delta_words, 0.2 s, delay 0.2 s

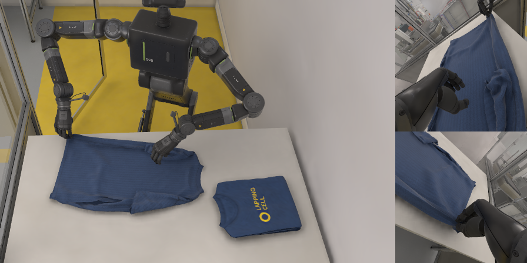R -495 1613 1317, 0 100 -3, 5 -3 -100, 0, tips 14 42 124, 23 53 126, 2 52 126, -13 47 121, -27 49 110. L -48 1581 1189, -3 100 -1, 90 3 43, 30, tips 15 -25 124, 21 -69 126, 4 -70 125, -12 -70 122, -28 -71 109. Base. Camera 2465, 6 76 65, 100 -8 0

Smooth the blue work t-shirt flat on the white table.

R right 0t505534482i496480491m502490495r500500500l500500500 L left 21 down 15 away 23 cw 11 tipleft 2 open 1t500500500i500500500m500501500r500501500l500500500 B500500500
